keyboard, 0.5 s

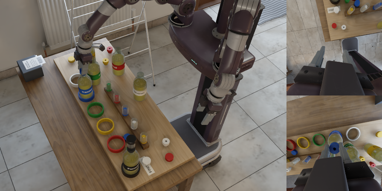R -261 1243 1191, -16 98 -10, -50 1 87, 32. L 294 1142 844, -20 98 -3, -17 -1 99, 60. Base. Camera 1478, 3 77 64, 100 -4 0

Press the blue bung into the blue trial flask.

R> d1 f21 w1 x32 L> d2 w1
